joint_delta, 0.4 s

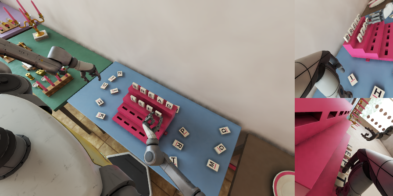R joints 16 41 -76 102 -96 -42 42, 461 -40 132, 100 2 0, -2 100 6, 26, tips 14 21 134, 17 77 136, 7 48 68, -11 46 60. L joints 64 107 -114 133 37 -7 33, 409 419 205, -1 0 -100, -77 64 1, 36, tips 13 -15 134, 16 -87 136, 6 -47 80, -11 -43 71. Torso joints 812. Base. Camera 153 -206 852, 44 33 -83, 58 -81 -2

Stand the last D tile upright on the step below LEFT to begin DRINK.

R428499541570537434449510t499494500i499509500m500499510r500498509 L500500500500500500500499t500500500m500500500r500500499
